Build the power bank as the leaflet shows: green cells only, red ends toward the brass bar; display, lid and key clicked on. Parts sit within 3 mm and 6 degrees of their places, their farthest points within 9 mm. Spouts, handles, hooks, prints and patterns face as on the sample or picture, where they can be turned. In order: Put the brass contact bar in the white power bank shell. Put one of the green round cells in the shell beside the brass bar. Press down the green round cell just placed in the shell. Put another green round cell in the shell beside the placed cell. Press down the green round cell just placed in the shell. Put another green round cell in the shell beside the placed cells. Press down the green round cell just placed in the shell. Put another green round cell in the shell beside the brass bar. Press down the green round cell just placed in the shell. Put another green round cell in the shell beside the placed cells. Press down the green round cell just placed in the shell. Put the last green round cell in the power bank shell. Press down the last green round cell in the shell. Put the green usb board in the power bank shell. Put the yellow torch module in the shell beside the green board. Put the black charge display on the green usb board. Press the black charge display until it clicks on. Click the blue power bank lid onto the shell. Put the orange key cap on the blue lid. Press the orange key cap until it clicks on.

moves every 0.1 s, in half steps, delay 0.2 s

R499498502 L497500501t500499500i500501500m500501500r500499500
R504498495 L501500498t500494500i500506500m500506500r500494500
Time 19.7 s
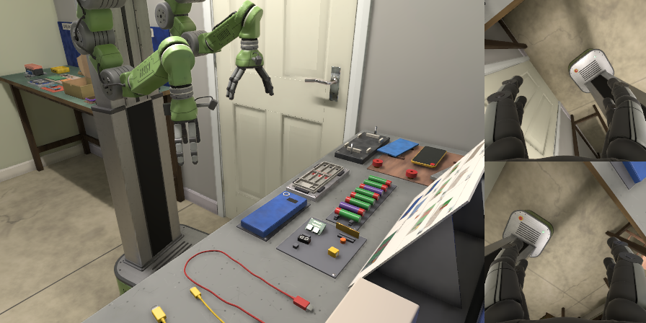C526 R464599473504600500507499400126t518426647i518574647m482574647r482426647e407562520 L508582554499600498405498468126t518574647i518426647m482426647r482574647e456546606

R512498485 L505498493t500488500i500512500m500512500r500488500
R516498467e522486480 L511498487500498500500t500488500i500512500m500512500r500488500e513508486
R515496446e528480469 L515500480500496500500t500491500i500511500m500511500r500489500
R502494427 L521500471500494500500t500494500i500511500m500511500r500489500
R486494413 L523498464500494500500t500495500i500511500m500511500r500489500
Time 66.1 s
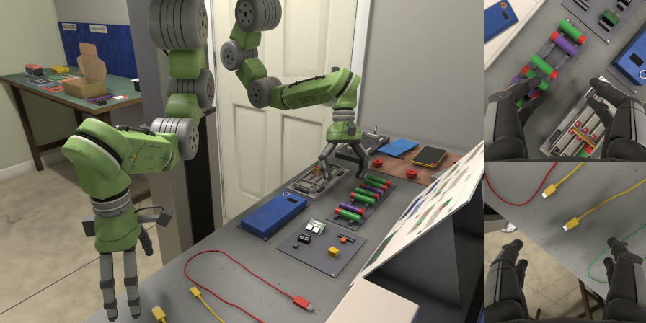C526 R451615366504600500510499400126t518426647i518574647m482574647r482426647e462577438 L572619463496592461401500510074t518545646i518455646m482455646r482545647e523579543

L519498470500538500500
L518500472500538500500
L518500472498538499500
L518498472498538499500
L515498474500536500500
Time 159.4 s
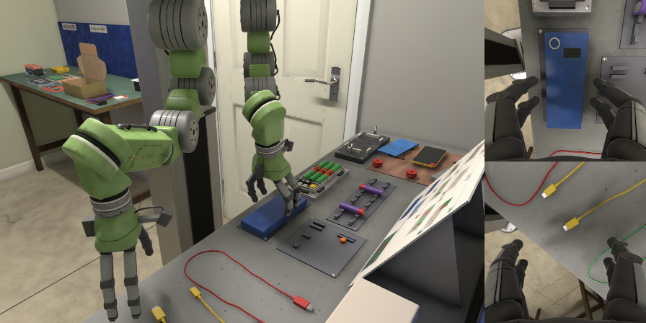C526 R451615366504600500510500400126t518426647i518574647m482574647r482426647e462573440 L521623439511598513574500433085t518550647i518450647m482449647r482550647e515571508

L501528503498502499500e499506502
L501516503
hold
L499500504
hold
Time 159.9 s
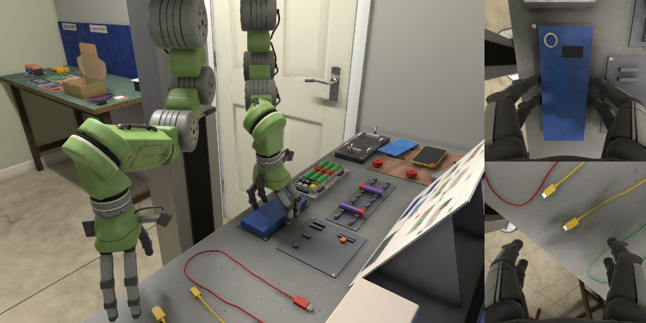C526 R451615366504600500510500400126t518426647i518574647m482574647r482426647e462573440 L521629439512598513574500432085t518550647i518450647m482449647r482550647e515573508

Li500503500m500503500r500497500
Lt500494500i500505500m500509500r500492500
Lt500490500i500505500m500510500r500495500
Li500505500m500505500r500495500
Lt500499500i500505500m500504500r500495500
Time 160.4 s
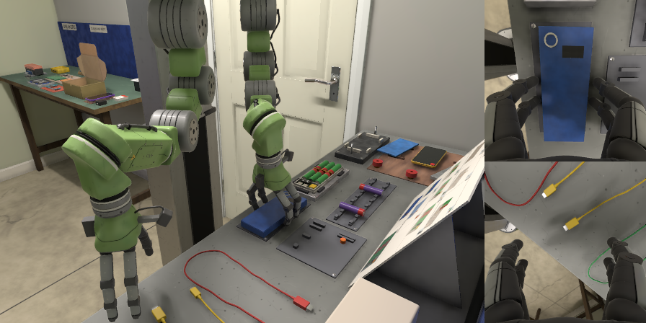C526 R451615366504600500510500400126t518426647i518574647m482574647r482426647e462573440 L521629439512598513574500432079t518548647i518453646m482454647r482546647e515573509

Lt500506500i500505500m500501500
Lt500497499i500512499m500514499r500488499
Lt500485498i500525496m500527496r500475496
Lt500476496i500535492m500536491r500464491
hold
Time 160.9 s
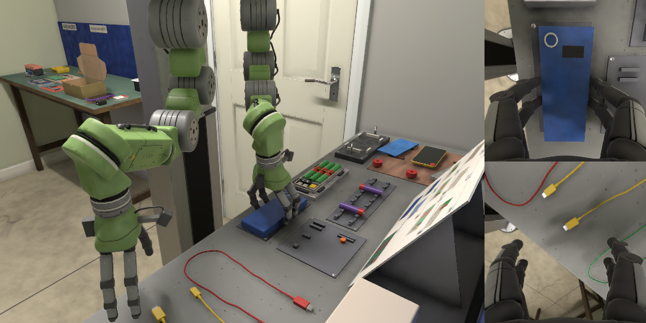C526 R451615366504600500510500400126t518426647i518574647m482574647r482426647e462573440 L521629439512598513574500432070t518544647i518458646m482459647r482543647e515573509

L499496502t500480497i500532493m500533492
L499486502t500483498i500528494m500530493r500468494
L499476502t500485498i500526495m500527494r500471495
L501464504500498500500t500486499i500524496m500525495r500473496
L502456505500494500500i500523496m500524495r500474495
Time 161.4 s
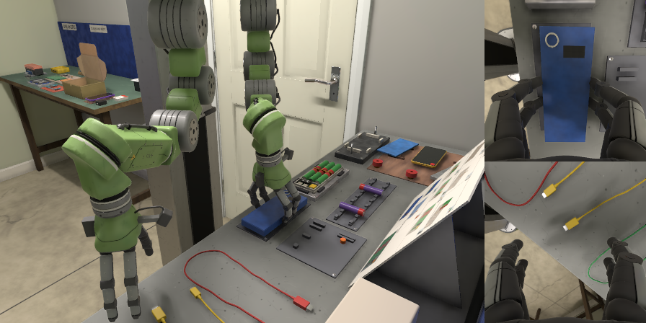C526 R451615366504600500510500400126t518426647i518574647m482574647r482426647e462573440 L521627439512599512574500432067t519543646i518459646m482460646r482543646e515572509

L507466509500484500500t500487499r500474496
L510484514502474501500t500485498i500524496m500525495r500472495
L512494519502468501500t500484498i500526495m500527494r500470494
L516496520500464500500
L516498520500464500500
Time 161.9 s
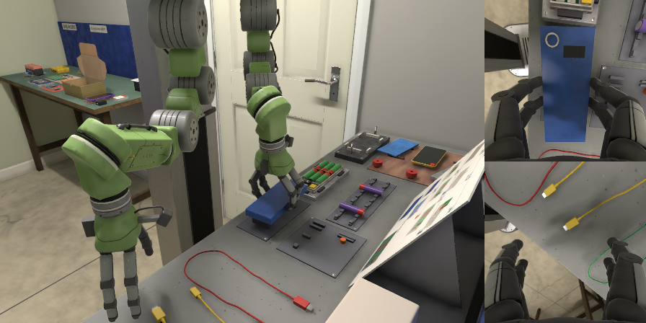C526 R451615366504600500510500400126t518426647i518574647m482574647r482426647e462573440 L523620442509598515585500447067t518543647i518460646m482460646r482543647e516567510

L516500522500464500500
L516500522500462500500
L514500520500462500500
L516498520500462500500
L516498520500464500500
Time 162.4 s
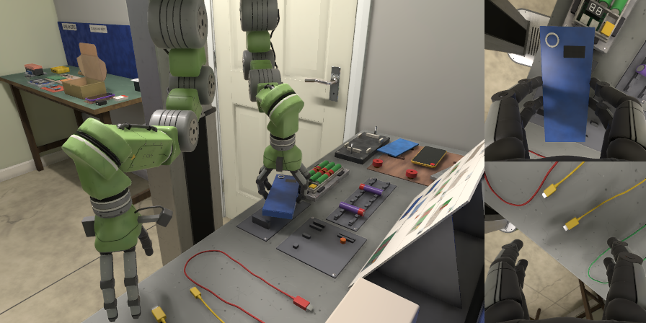C526 R451615366504600500510500400126t518426647i518574647m482574647r482426647e462573440 L528620447503599517598500479067t518543647i518460646m482460646r482543646e519565513

L516498520500464500500i500525496m500526495r500471495
L516500522502462501500
L516500522503462499500
L516500520501464498500
L516498520500464500500
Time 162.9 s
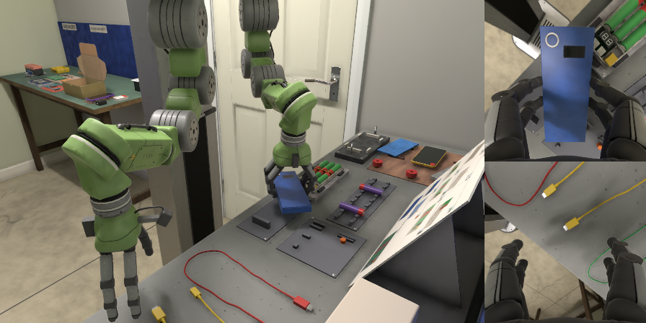C526 R451615366504600500510500400126t518426647i518574647m482574647r482426647e462573440 L532620452497598518599500515067t518543647i518460646m482460646r482543647e521563517

L514498522500464500500
L516500522500462500500
Re500498500 L516500522500462500500e506510519
L516498522500462500500e504514518
Re500498500 L516498522500464500500e504514518
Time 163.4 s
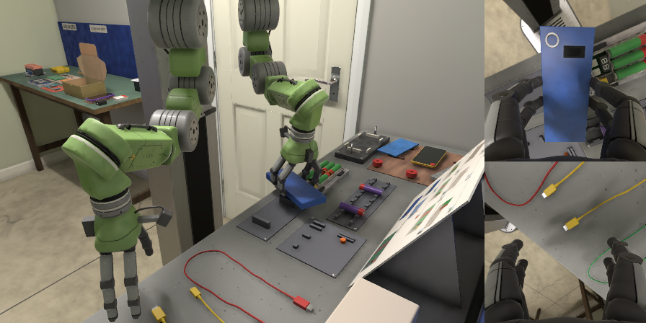C526 R451615366504600500510499400126t518426647i518574647m482574647r482426647e462573440 L536621457491598515587500548067t518543647i518460646m482460646r482543647e523563523

Re500496500 L516498520500464500500e504512518
L516500522500464500500e502506518
Re500496500 L516500522500462500500e502508520
Re500496500 L516500522500462500500e502510520
L516500522500464500500e500508519
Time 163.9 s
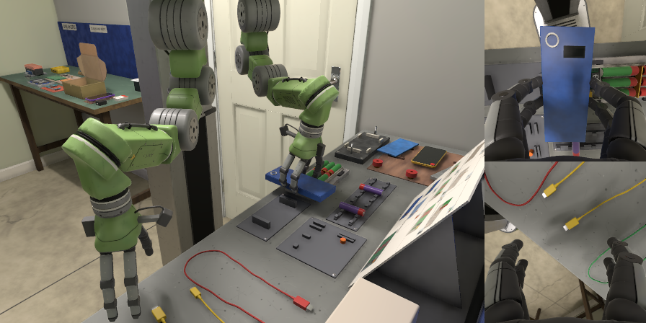C526 R451615366504600500510500400126t518426647i518574647m482574647r482426647e462572440 L540620463486598511565500576067t518543647i518460646m482460646r482543647e523566528

L516498520500464500500
L514498522500464500500
L514500522502462501500
L516500522500462500500
L516500522501464498500
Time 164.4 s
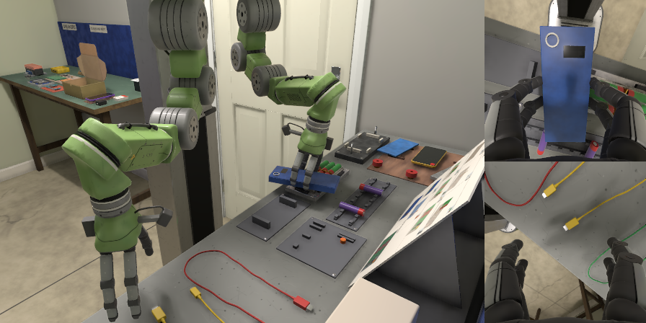C526 R451615366504600500510500400126t518426647i518574647m482574647r482426647e462572440 L544621468483598506535500594067t518543647i518460646m482460646r482543647e523566534

L516498522501464498500
L514498522500462500500
L516498522500462500500
L516500522500464500500
L516500522500464500500
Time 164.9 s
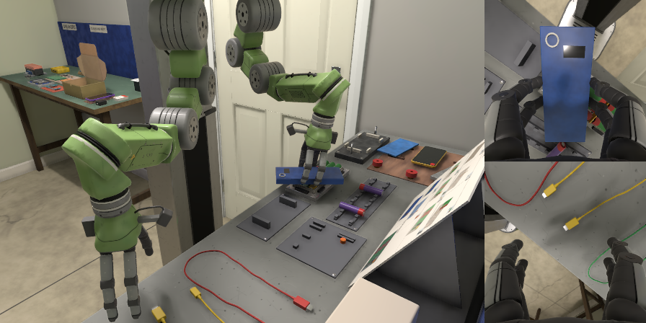C526 R451615366504600500510500400126t518426647i518574647m482574647r482426647e462572440 L549621473482598500500500600067t518543647i518460646m482460646r482543647e522566540

L514500522500462500500
L514500522500462500500
L514498522500464500500
L514498522500464500500
L516500522500464500500
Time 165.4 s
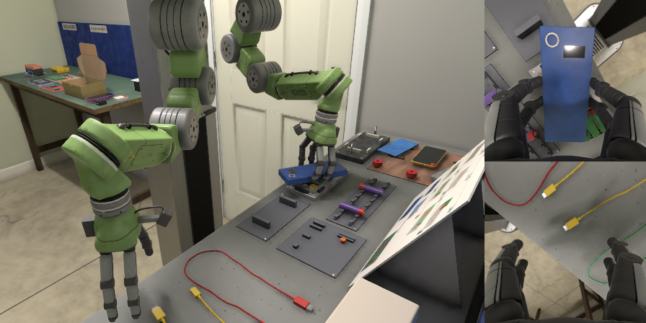C526 R451615366504600500510500400126t518426647i518574647m482574647r482426647e462572440 L553621478483598494465500594067t518543647i518460646m482460646r482543647e519567545

L516500522500462500500
L516500522501462498500
L514500522501464498500
L512498521500466500500
L509498516500474500500
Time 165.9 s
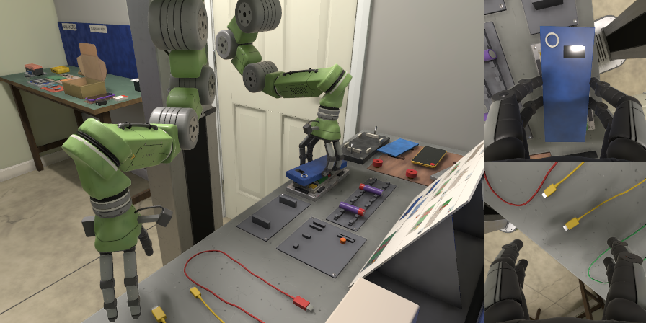C526 R451615366504600500510500400126t518426647i518574647m482574647r482426647e462572440 L557621483487599489435500576067t518543647i518460646m482460646r482543647e516567550

L507500511500484500500
L504500508500492500500
L501500504500496500500
hold
hold
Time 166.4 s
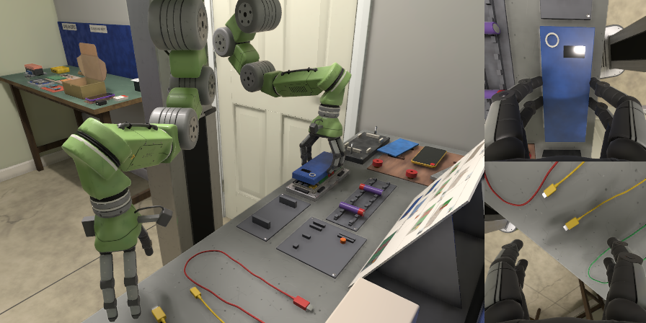C526 R451615366504600500510499400126t518426647i518574647m482574647r482426647e462572440 L559621486488598487424500565067t518543647i518460646m482460646r482543647e515567551

hold
L501506504493500495500
L501512509487500494500
L499514508489502494500
L498512506493502495500
L499508502
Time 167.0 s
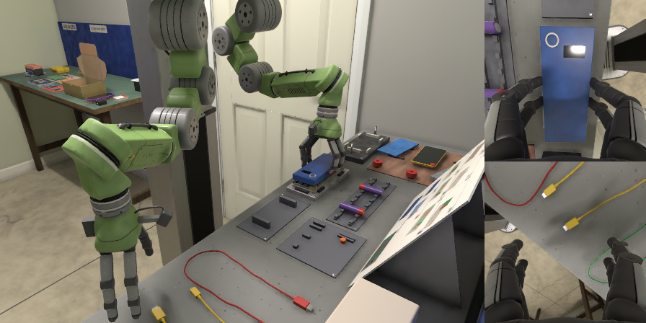C526 R451615366504600500510500400126t518426647i518574647m482574647r482426647e462572440 L559623486491598482424506565067t518543647i518460646m482460646r482543647e512569554

L501506498
L502502494
L500500494
L499502496505500504500
L501506498511500506500
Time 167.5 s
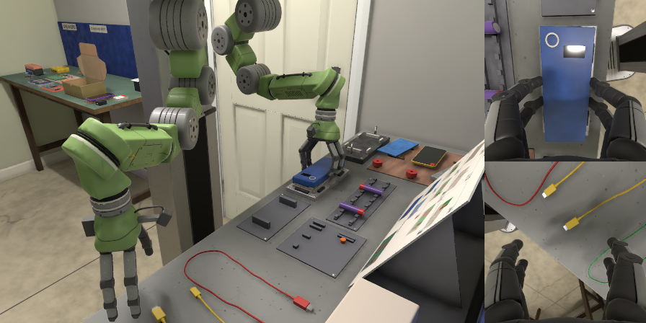C526 R451615366504600500510499400126t518426647i518574647m482574647r482426647e462572440 L559625486493598480425508566067t519543647i518460646m482460646r482543647e512570555

L501506503511500506500
L501506504507500505500
L500510506
L497516508
L497522509
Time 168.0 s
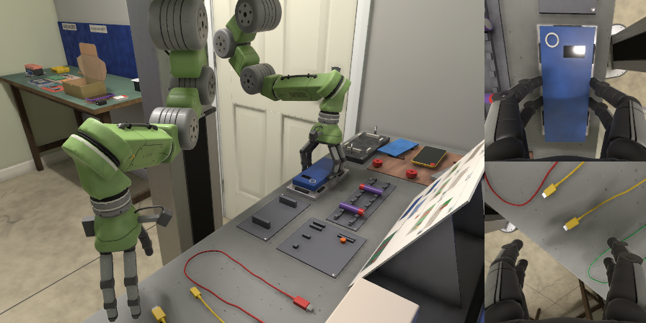C526 R451615366504600500510500400126t518426647i518574647m482574647r482426647e462572440 L559626485488598487425500566067t519543647i518460647m482460646r482543646e515569551

L497526509
L497528509t500486499i500524496m500525496r500474496
Lt500487499i500523496m500524496r500475496
Lt500488499i500521497m500523496r500476497
Lm500522496r500477497
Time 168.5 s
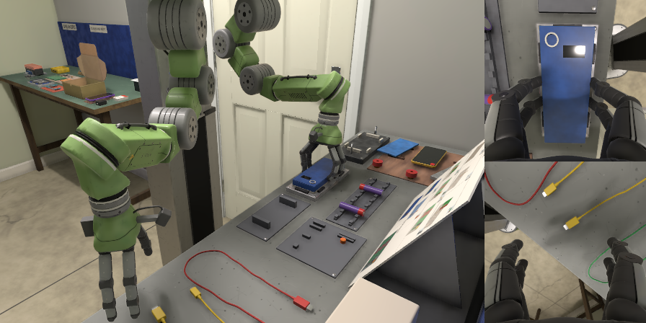C526 R451615366504600500510499400126t518426647i518574647m482574647r482426647e462572440 L559627485489598486425501566067t519543646i518459646m482460646r482543646e515570551

L497524509t500491499i500516498m500517498r500482498
L497518508t500497500i500505500m500506500r500494500
L498512506t500501500i500500501m500500501r500500501
L500504506t500501500i500499500m500499500r500501500e499510502
L501498504t500502500i500499500m500499500r500502500e500512500
Re500500500 L499494502t500503500i500499500m500499500r500502500e500506500
Lt500505500i500495500m500495500r500505500
L499488502t500503500r500504500
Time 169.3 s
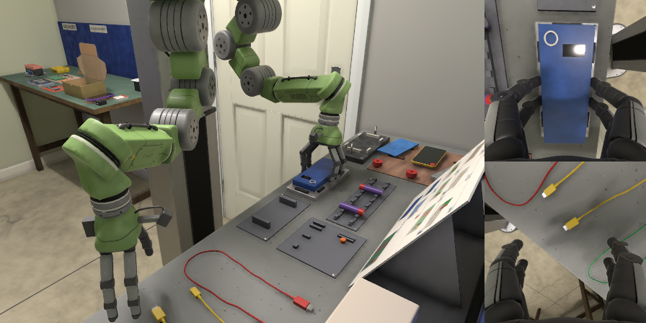C526 R451615366503600500510499400126t518426647i518574647m482574647r482426647e462572440 L559627486488598487425500566072t519545646i518456647m482457647r482545646e515571551

L499480502r500502500
L499474502
L501476503
L501484504
hold
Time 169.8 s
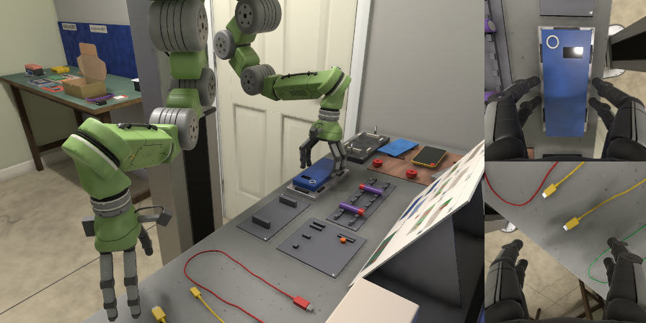C526 R451615366504600500510500400126t518426647i518574647m482574647r482426647e462572440 L559622485489598487425500566080t519548646i518452647m482452647r482549646e515569551

L499500502
hold
hold
hold
L499490502t500493500i500506500m500506500r500494500
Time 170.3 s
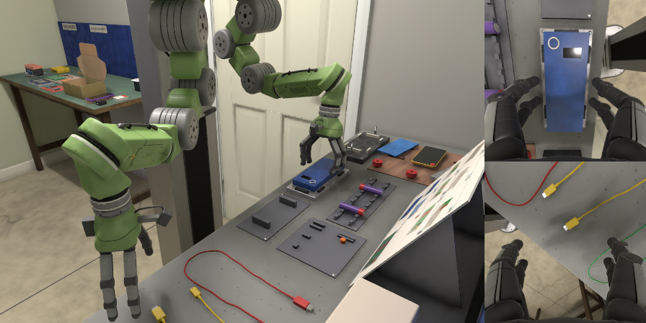C526 R451615366504600500510499400126t518426647i518574647m482574647r482426647e462572440 L559621486488598487425500566080t519548646i518452647m482452647r482548646e515569551

L499482497t500488500i500511500m500511500r500488500
L498484482497500501500t500488500i500512500m500512500r500487500
L498492463497500503500t500488500i500512500m500512500r500488500
L498500438494500504500t500489500i500512500m500512500r500488500
L498504415492500506500t500489500i500512500m500512500r500488500
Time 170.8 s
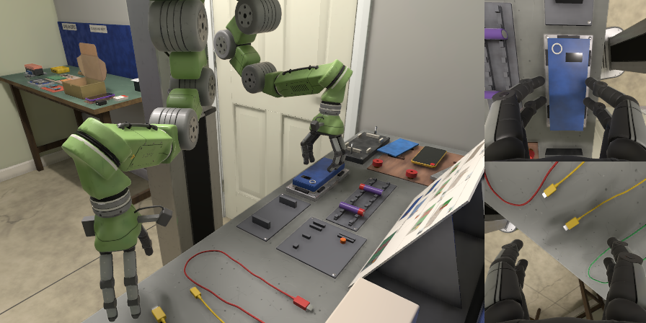C526 R451615367504600500510499400126t518426647i518574647m482574647r482426647e462572440 L559618481487598486425500566056t519535646i518463647m482464647r482536646e518568548

L497504399491498507500t500488500i500512500m500512500r500488500
L495504392491498507500t500490500i500511500m500511500r500489500
L495506391489500507500t500494499i500509498m500509498r500492498
L495506391487500508500t500499500i500502500m500501500r500499500
L494504390487500508500t500499500i500502500m500502500r500499500
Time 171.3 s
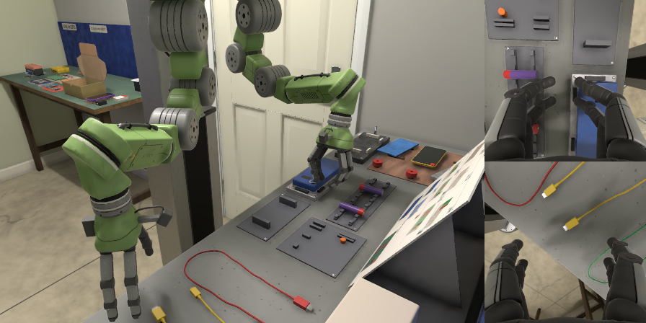C526 R451615366504600500510499400126t518426647i518574647m482574647r482426647e462572440 L558620454481596479424499565024t519519646i518480647m482480646r482520646e528568531

L494504390489498507500t500491497i500513496m500513496r500488496
L495504391489498507500t500499500i500501500m500501500r500500501
L495504392487500508500t500496499i500507498m500507498r500494499
L496504401487500506500t500504502i500494502m500494502r500505502
L496504418490498505500r500503501
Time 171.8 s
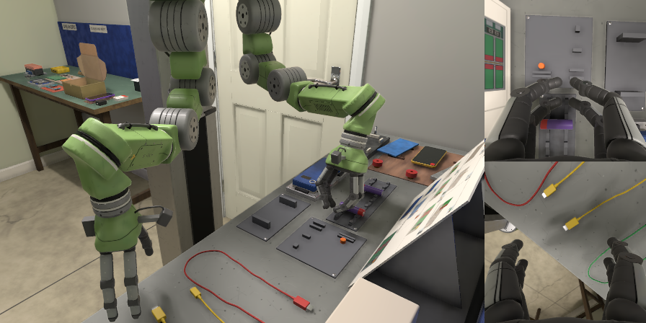C526 R451615366504600500510499400126t518426647i518574647m482574647r482426647e462572440 L556621423473592471424499565014t519516645i518486645m482486645r482516645e537565510

L498502444492498504500m500495502
L498500470
L498500487
hold
hold
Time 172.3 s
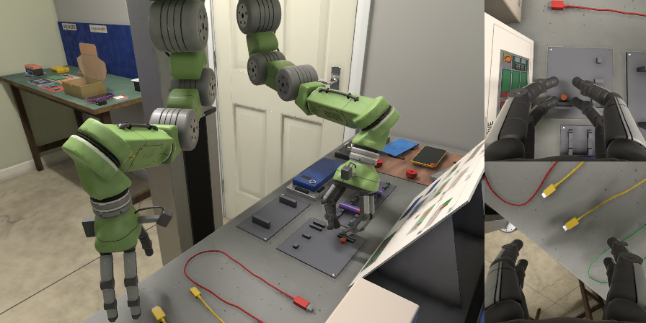C526 R451615366504600500510499400126t518426647i518574647m482574647r482426647e462572440 L556622409471590467424499565020t519518647i518482646m482482647r482518646e540561499

L501500503
hold
hold
hold
L499512504e501494498
L499526504
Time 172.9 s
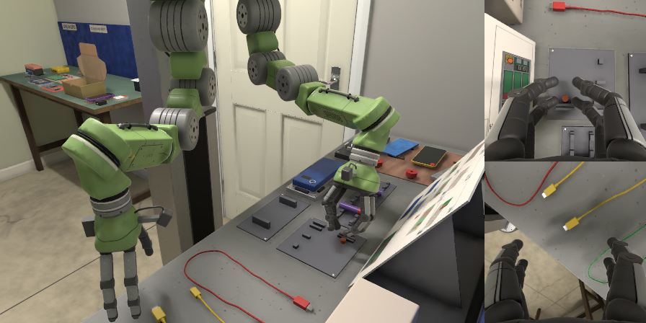C526 R451615366504600500510500400126t518426647i518574647m482574647r482426647e462572440 L556622409471590466424500565020t519518647i518482646m482482647r482518646e541561499

L499532502497500501500
L499528502
L501516503
hold
L499500504
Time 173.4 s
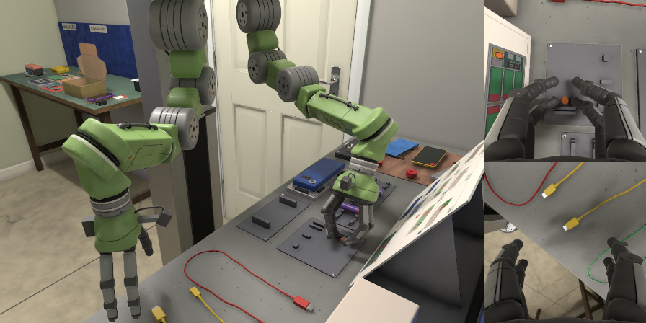C526 R451615366504600500510499400126t518426647i518574647m482574647r482426647e462571440 L556629409470589466424500565020t519518647i518482646m482482647r482518646e541562499

hold
Lt500497500i500502500m500502500r500498500
Lt500495500i500504500m500505500r500496500
hold
Lt500496500i500504500m500505500r500496500
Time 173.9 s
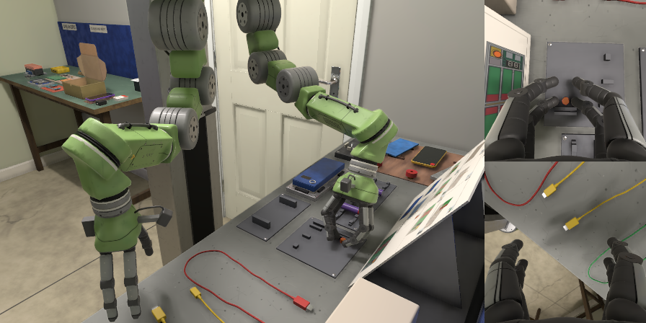C526 R451615366504600500510499400126t518426647i518574647m482574647r482426647e462571440 L556629409471589466424500565017t519516647i518483646m482483646r482517646e541562499

Li500504500m500504500r500496500
Lt500497499i500504499m500505499r500496499
Lt500495498i500507497m500508497r500492497
Li500506497
L499498502t500496498i500506498m500508497r500492497
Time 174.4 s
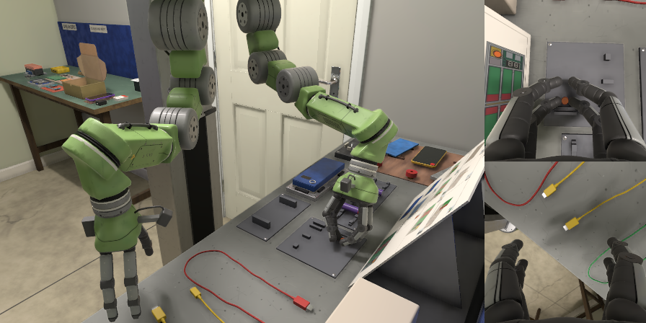C526 R451615366504600500510499400126t518426647i518574647m482574647r482426647e462571440 L556629409471589466424500565005t519510646i518489645m482487646r482513646e541562499

L499488502i500503499
L499478502t500498500i500502500
L499462504
L499450508
L497450522t500505502i500495503m500501501r500499501
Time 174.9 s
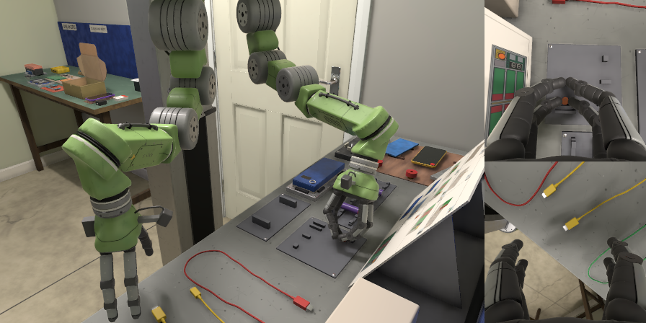C526 R451615366504600500510500400126t518426647i518574647m482574647r482426647e462571440 L556625409471589466424500565000t519507645i518493644m482488646r482513646e541561500

L493458538
L490474560i500496502r500498501
L488488578
L486498595r500497499
L486500601m500503499r500497499
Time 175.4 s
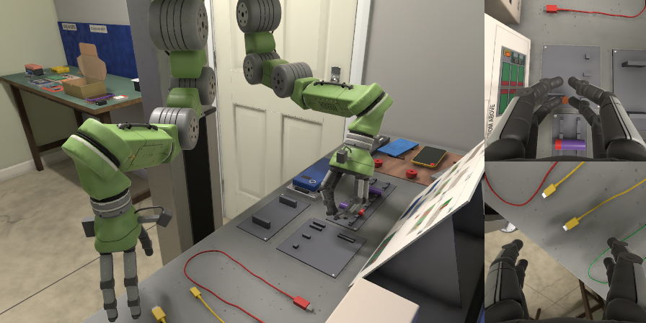C526 R451615366504600500510500400126t518426647i518574647m482574647r482426647e462571440 L554616421471589465424501565007t519512647i518489647m482487648r482513648e536562511

L485502605r500496499e467524582
L486502603
L484502602m500504498r500496499
L484502600r500496498
L486502590
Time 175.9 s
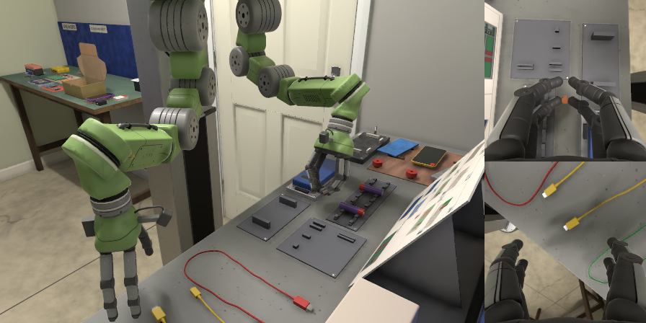C526 R451615366504600500510500400126t518426647i518574647m482574647r482426647e462572440 L550616448471589465424501565007t519512647i518489647m482487647r482512648e526567534

L489502575m500504498
L493502551r500496498
L496502530m500505498
L497502516
L499500508r500495498
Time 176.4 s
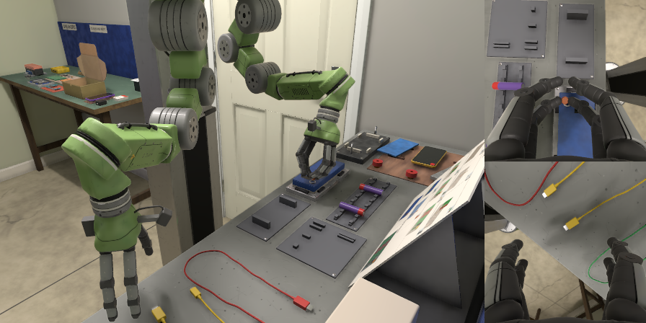C526 R451615366504600500510499400126t518426647i518574647m482574647r482426647e462572440 L548616464471589465424500565007t519512647i518489647m482487647r482512647e519567547

hold
Lm500505498
Lm500506498
hold
Lr500494498
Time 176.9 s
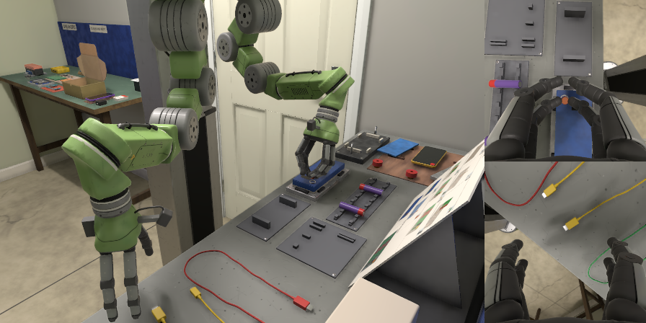C526 R451615366504600500510499400126t518426647i518574647m482574647r482426647e462572440 L548616465471589466424500565007t519512647i518489647m482487647r482512647e518568547

hold
L499500502e500490500
Re500494500 L501506503m500506498e500496500
L501510503501500498500
L501510503m500507498
L499508502r500493498
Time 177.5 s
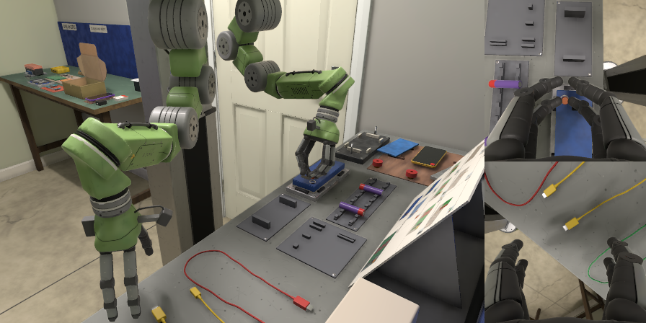C526 R451615366504600500510500400126t518426647i518574647m482574647r482426647e462571440 L548617465471589466424500565007t519512647i518489647m482488647r482512647e518567547

L499508504
Lr500493497
Lr500493497
L499500502
hold
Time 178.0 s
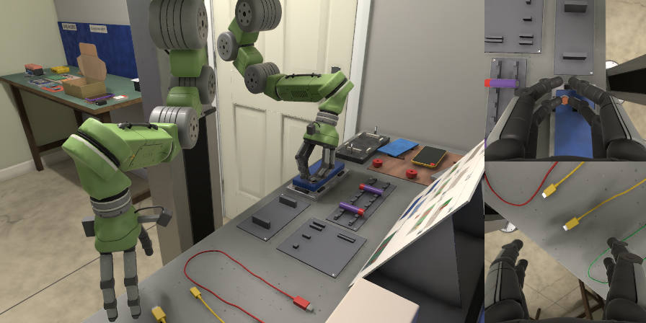C526 R451615366504600500510499400126t518426647i518574647m482574647r482426647e462571440 L548619465471590466424500565007t519512647i518489647m482488647r482512647e518568547

hold
Lt500502500i500497500m500505498r500496498
Lt500504500i500495500m500502498r500498498
Lm500501498r500499498
Lr500500498
Lm500500498
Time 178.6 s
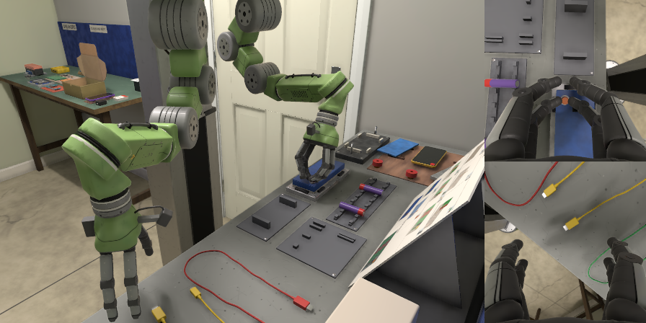C526 R451615366504600500510499400126t518426647i518574647m482574647r482426647e462571440 L548619465471590466424500565014t519515647i518485647m482487646r482513646e518568547

Lm500500499r500500499
Lm500499500r500501500
Lm500499500
Lr500501501
Lm500498501r500502501
